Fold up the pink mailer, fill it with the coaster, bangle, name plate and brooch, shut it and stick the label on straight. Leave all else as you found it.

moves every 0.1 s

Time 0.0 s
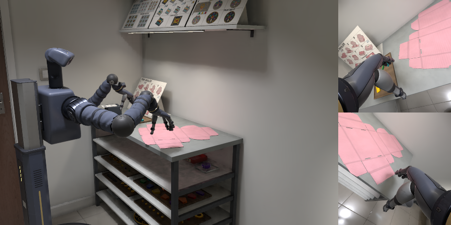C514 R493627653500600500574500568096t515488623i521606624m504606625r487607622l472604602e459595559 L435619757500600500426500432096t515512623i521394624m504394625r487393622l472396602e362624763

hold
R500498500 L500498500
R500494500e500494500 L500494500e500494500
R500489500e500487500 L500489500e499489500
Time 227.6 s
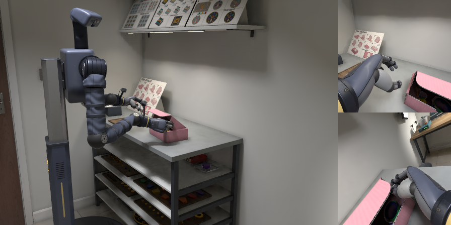C514 R506630691561534572576500435000t516538625i524553626m507553625r490543556l478542551e420623603 L461615741577564507478536409040t515480624i524426625m506426625r490460566l478461560e363610771

L508484497510509511500e518494509
L509483497510509511500t500503500i500497500m500497500e519495507
L509483496510509511500e521495507
L509483496511509511500t500503500i500497500m500497500e523494506
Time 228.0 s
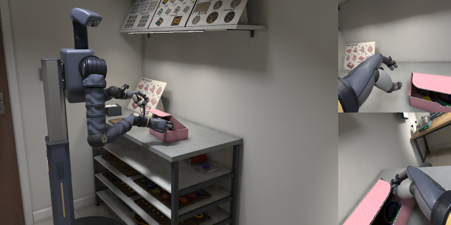C514 R506630691561534572576500435000t516538625i524553626m507553625r490543556l478542551e420623603 L464608740565575508459543420046t515483624i524423625m506423625r490460566l478461560e372607775

L510484496511509510500t500503500e524493505
L511484495510509510500t501503500i500497500m500497500e526493504
L515488490510509511500e532496498
L520493484510509511500t500503500i500497500m500497500e537497492
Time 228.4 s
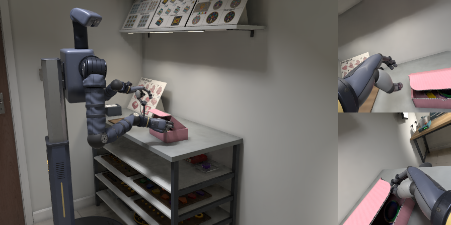C514 R506630691561534572576500435000t516538625i524553626m507553625r490543556l478542551e420623603 L469602736554584512442547434052t515486624i524420625m506419625r490460566l478461560e384604776

L525497478510509511500e541498486
Rt498513496i498492497m500499500 L528499474511509511500t500503500i500498500m500498500e543497482
L528502473510509510500e540495481
L525504476509508509500t500501500
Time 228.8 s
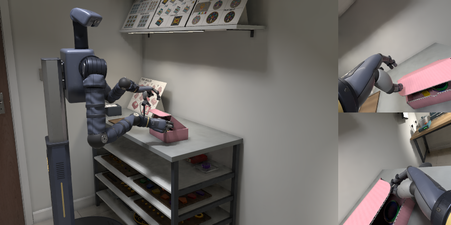C514 R506630691561534572576500435000t516538625i524553626m507553625r490543556l478542551e420623603 L481603725541589519426545450057t515489625i524418625m506417625r490460566l478461560e403603769

L517508484506506506500
L510511491503503503500
L504508497501501501500
R500502501 L501503500
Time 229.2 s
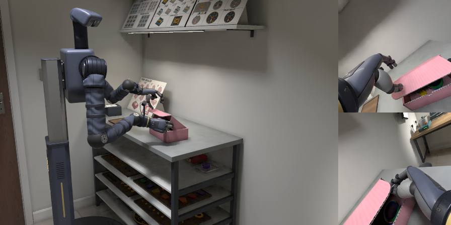C514 R506630691561534572576500435000t516538625i525553626m507553625r490543556l478542551e420623603 L485606722538590522422544455057t515489625i524418625m506417625r490460566l478461560e408603765

hold
hold
L500504500
Rt499510497i498494498m499500500 L499508499
R500500501t500503499i499498499m500499500 L499510499
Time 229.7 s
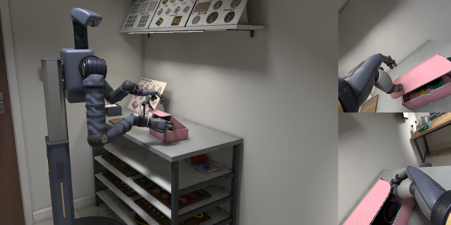C514 R506630691561534572576500435000t516538625i524553626m506553625r490543556l478542551e420623603 L485608722538590522422544455057t515489625i524418625m506417625r490460566l478461560e407603765

R500499501t500499500i500501500m500501500 L500509500500499500500
Rt500498500i500502500m501502500 L500506500
Rt500497500i500503500m500504500
R500499500t500496500i500504500m500505500
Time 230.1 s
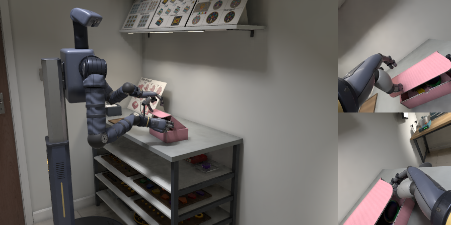C514 R506630691561534572576500435004t516536625i524555626m507555625r490543556l478542551e420623603 L484610722538590522422544455057t515489624i524418625m506417625r490460566l478461560e406604765

Rt499495499i501512500m500507500r500498504l501498502
Ri500507499m500505500l501497503
Rt499498499i499503499r500498507l500498505
Rr500500504l500499504
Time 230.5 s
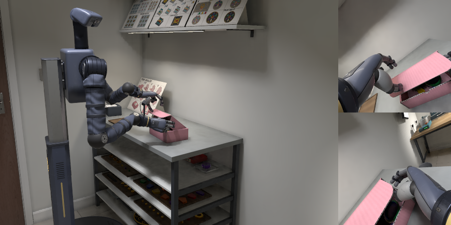C514 R506630691560534572576500436016t515531624i524563625m507561625r490541560l479539554e420623603 L484610722538590522422544455057t515489624i524418625m506417625r490460566l478461560e406604765

Rt500498500i499501500m500502500r500500503
R498500498i500501500r500500502l501500502e502499497
R496500496t500497500i500503500m500503500r500500502 Lt501501500
R494500492i500502500r500500502l501500502
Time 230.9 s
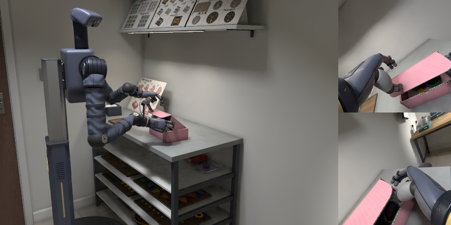C514 R506630690560534572576500436019t515530624i524564625m507563625r490541563l479539557e420623602 L484610722538590522422544455057t515489624i524418625m506417625r490460566l478461560e406604765

R490500488t500498500i500502500m500503500r500500502l500500502
R483500481499500500500
R480500475497499499500t500498500i500502500m500502500r500499501e487490470
R487499480494495498500
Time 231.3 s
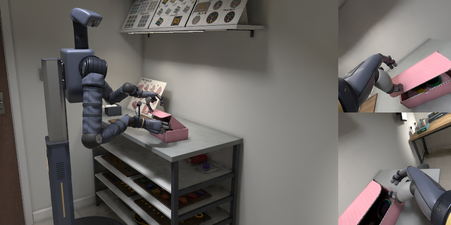C514 R499630682560536572577499436024t515527624i524566625m507566625r490541566l479539560e415620593 L484610722538590522422544455057t515489624i524418625m506417625r490460566l478461560e406604765

R497498488490491498500t500498500m500502500
R504497494488490497500
R507496497487489497500i500501500
R507497498486489497500
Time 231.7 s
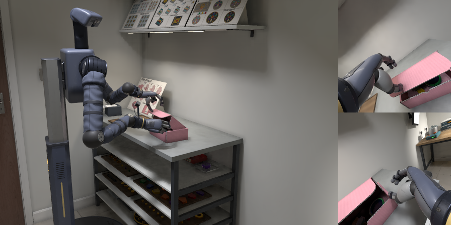C514 R499629678551546573585485450027t515526624i524568625m507568625r490540566l479539560e422615582 L484610722538590522422544455057t516490624i524418625m506417625r490460566l478461560e406604765

R507497497486489497500t500499500i500501500m500501500
R507496497486489497500i500501500 Lt499500500
R506497498486489497500t500498500i500501500e527484483
R506497498487489496500i500501500e527482484
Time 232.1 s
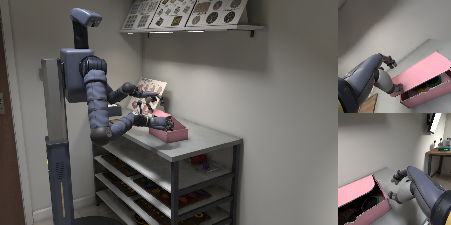C514 R502628677542559569591472469029t515525624i524569625m507569625r490540566l479539560e433609575 L484610722538590522422544455057t515490624i524418625m506417625r490460566l478461560e406604765

R507496498487489497500i500501500m500501500
R507496498486489497500i500501500 Lt499500499
R506497498486489497500t500499500i500501500m500502500
R506497498486489497500i500501500
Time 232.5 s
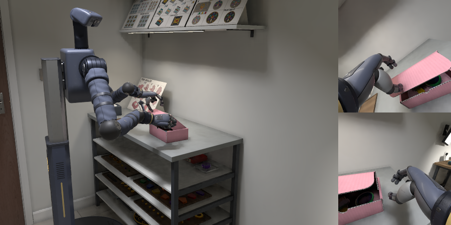C514 R504627676534571562592463492032t515524624i524570625m507570625r490540566l479539560e444601570 L484610722538590522422544455057t515489624i524418625m506417625r490460566l478461560e406604765

R506497498487488497500t500498500i500502500
R506497499487488497500i500501500
R506497499486489497500i500501500m499501500 Lt500500501
R506496499486489497500
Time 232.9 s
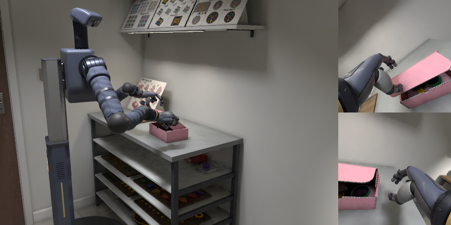C514 R507626675528581551590459517034t514522624i524572625m507572625r490540566l479539560e454592567 L484610722538590522422544455057t515489624i524418625m506417625r490460566l478461560e406604765

R506496498486489497500t501499500i500501500m500502500
R506497498487489497500i500501500m500501500
R506497498488490497500
R504498499492494498500t500499500
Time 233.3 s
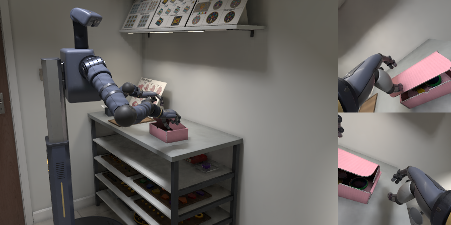C514 R510625673525589538583460539036t515521624i524573625m506573625r490540566l479539560e461585566 L484610722538590522422544455057t515489624i524418625m506417625r490460566l478461560e406604765

hold
hold
R502499499494495499500t500499500i500501500m500501500
R504499499488490498500
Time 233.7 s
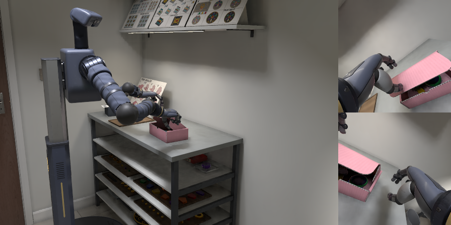C514 R510625673524591534580461546037t515521624i524573625m506573625r490540566l479539560e463583566 L484610722538590522422544455057t515489624i524418625m506417625r490460566l478461560e406604765

R505498499487489497500t500499500i500501500
R505498499487489497500t500498500i500501500m500501500
R506497499486489497500i500501500
R506497498486489497500i500502500m500502500
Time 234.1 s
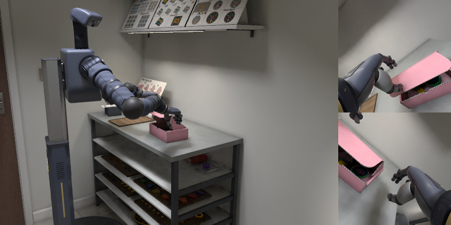C514 R513624672525595519569469566040t515519624i524574625m506574626r490540566l479539560e469577568 L484610722538590522422544455057t515489624i524418625m506417625r490460566l478461560e406604765

R505498498486489497500m500501500
R505498499486489497500t500499500m500501500
R505498500487488497500e513488507
R505498499487489497500t500498500i500501500m500501500
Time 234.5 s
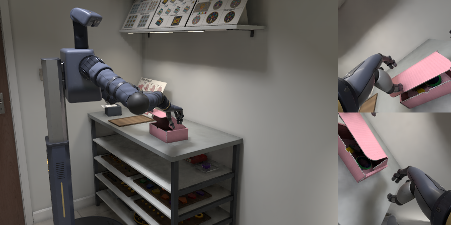C514 R515623671528596503554482582043t515518624i524576625m506576626r490540566l479539560e475572570 L484610722538590522422544455057t515489624i524418625m506417625r490460566l478461560e406604765

R506498498486489497500
R506498500487489497500t500496500i500504500m500504500
R510499505489488499500t500496500i500504500m500504500
R516501511492487501500
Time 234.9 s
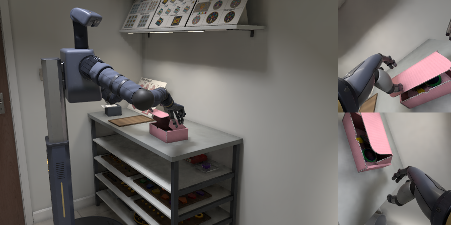C514 R519623671532594490539497592049t515515624i524579625m506579626r490540566l479539560e480569575 L484610722538590522422544455057t515489625i524418625m506417625r490460566l478461560e406604765

R525502521497485504500t500494500i500506500m500506500
R532503528500485506500t500497500i500503500m500503500
R535503531502484507500t500493500i500507500m500507500
R534503533502484507500t500497500i500503500m500503500
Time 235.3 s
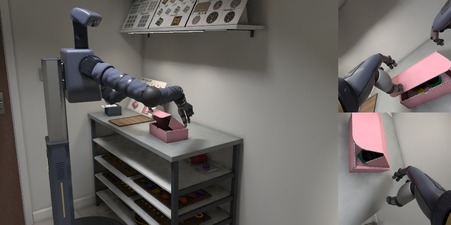C514 R531624682526596495516501599059t515510624i524584626m506584626r490540566l479539560e487569588 L484610722538590522422544455057t515489624i524418625m506417625r490460566l478461560e406604765

R525503533502484506500t500494500i500506500m500506500
R515504533501483504500t500497500i500503500m500503500 Lt501500500
R506505533501482501500t501495500i500505500m500505500
R499506534501482500500
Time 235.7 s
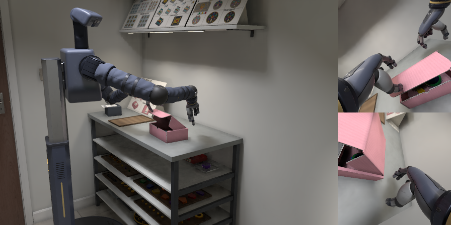C514 R538626698520598502490500599070t515504624i524590626m506590626r490540566l479539560e493571606 L484610722538590522422544455057t515489624i524418625m506417625r490460566l478461560e406604765

R496506534500482500500t500496500i500504500m500504500 Lt500499500
R496506534500482499500t500496500i500503500m500503500
R495508534500484499500
R492510534500486500500
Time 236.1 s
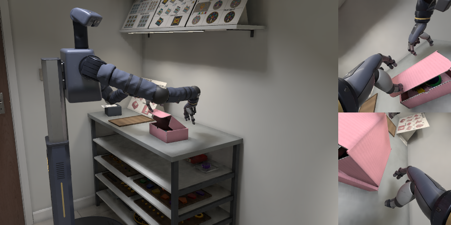C514 R536629713519598507464500593079t515499624i524594626m506594626r490540566l479539560e493573625 L484610722538590522422544455057t515489624i524418625m506417625r490460566l478461560e406604765

R484514535500491500500
R478518535500496499500e494506527
R479517528e494506519
R484512520e495505513
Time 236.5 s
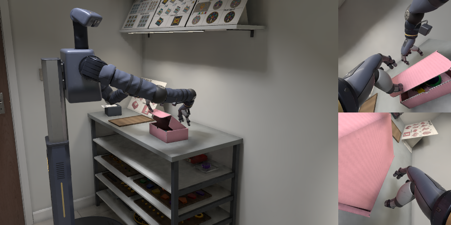C514 R528636728518598509456500590080t515499624i524594626m506594626r490540566l479539560e491575638 L484610722538590522422544455057t515489624i524418625m506417625r490460566l478461560e406604765

R491507510 L500500500
hold
Lt500500499
hold
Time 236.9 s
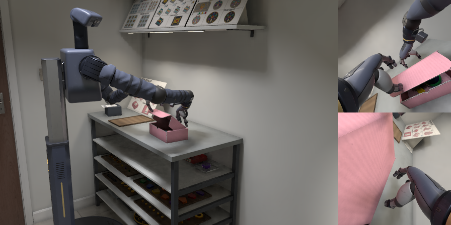C514 R526638730519598509456500590080t515499624i524594626m506594626r490540566l479539560e490576640 L484610722538590522422544455056t515489624i524418625m506417625r490460566l478461560e406604765

R498501502
R488506512 Lt500501500
R479511520
R482510514 Lt500501501
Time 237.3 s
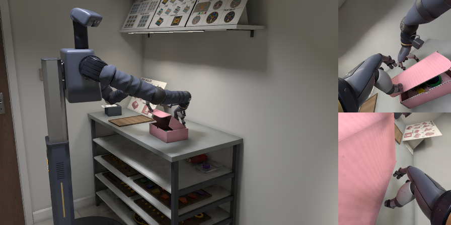C514 R522640734518598509456500590080t515499624i524594626m506594626r490540566l479539560e488578643 L484610722538590522422544455056t515489624i524418625m506417625r490460566l478461560e406604765

R490507502 L500501500
R495504497 L500505499500500501500
R497501497 L499510498499500502500
L499512499499500502500e498501501
